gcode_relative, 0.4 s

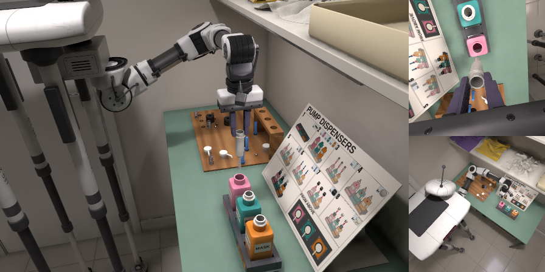R 598 -308 277, 0 0 -100, -100 1 0, 24. Base. Camera 406 -1011 703, 11 85 -52, 98 -17 -6

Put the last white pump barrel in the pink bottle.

G91 G1 X-5.5 Y-20.7 Z-36.4 A0.0 B0.0 C0.0 S16.3
